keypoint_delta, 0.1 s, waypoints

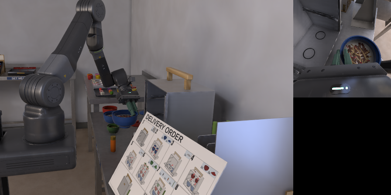R -48 383 1210, 38 70 -60, -77 -12 -62, 11. Base. Camera 1306, 1 24 97, 100 -3 0

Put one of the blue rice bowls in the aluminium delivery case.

R501491477507499506528501516 B500501500
